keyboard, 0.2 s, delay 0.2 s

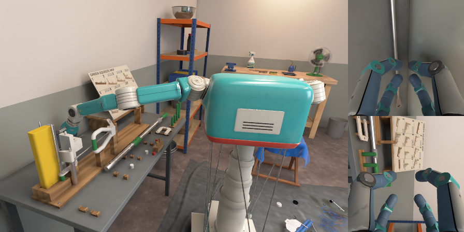R 283 370 1205, -99 3 12, 7 -70 71, 42, tips 0 -28 123, 28 0 123, 0 28 123, -28 0 123. L -562 536 947, -52 83 18, -78 -39 -49, 18, tips 0 15 123, 16 0 123, 0 -16 123, -16 0 123. Base. Camera 584, 2 37 93, 100 -4 0

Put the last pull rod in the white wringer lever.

L> a3 f4 x2 thumb 0 3 1 index 3 0 1 middle 0 -4 2 ring -3 0 1
